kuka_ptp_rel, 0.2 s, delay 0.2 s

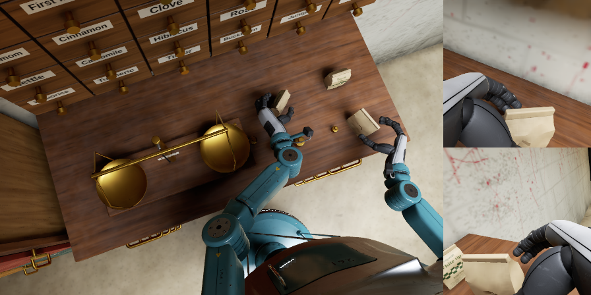R joints -31 27 -3 116 135 38 -32, 372 -363 69, 83 27 -50, 31 -95 1, 68, tips 15 6 125, 21 89 126, 4 88 125. L joints 44 -9 -83 52 -26 -54 159, 547 -127 57, 53 -63 -57, -77 -64 0, 65, tips 15 -7 125, 21 -87 126, 4 -87 125. Torso joints 451. Camera 299 154 1081, 17 -6 -98, -34 -94 0

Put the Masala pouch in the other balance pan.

R: PTP_REL {A1 1.67, A2 -0.12, A3 -0.76, A4 -1.04, A5 0.40, A6 0.34, A7 -0.47}
R: GRIP(68.2)
L: PTP_REL {A1 0.04, A2 -0.06, A3 0.04, A4 -0.01, A5 0.04, A6 -0.03, A7 -0.08}
L: GRIP(65.7)
